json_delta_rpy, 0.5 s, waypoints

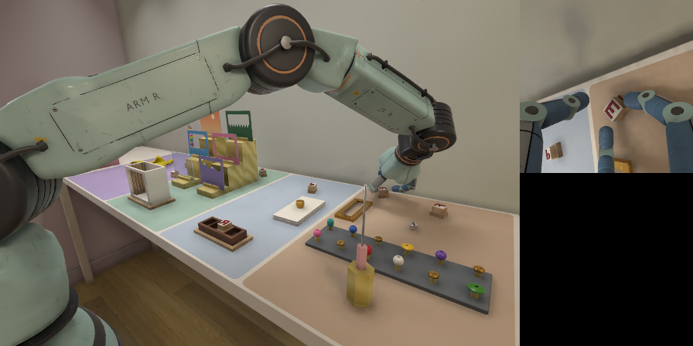R 692 -213 44, 56 45 -69, -55 -42 -72, 44, tips 0 -30 146, 26 15 147, -26 15 147. Base. Camera -43 -415 301, 71 64 -29, 65 -76 -6

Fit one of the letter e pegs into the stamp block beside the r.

{"arm": {"position": {"x": 7.7, "y": 6.4, "z": -12.7}, "rotation": {"roll": 0.0, "pitch": -0.1, "yaw": 0.0}, "thumb": {"thumb_x": 0.0, "thumb_y": -0.1, "thumb_z": 0.0}, "index": {"index_x": 0.0, "index_y": 0.1, "index_z": -0.1}, "middle": {"middle_x": -0.1, "middle_y": 0.0, "middle_z": -0.1}}}
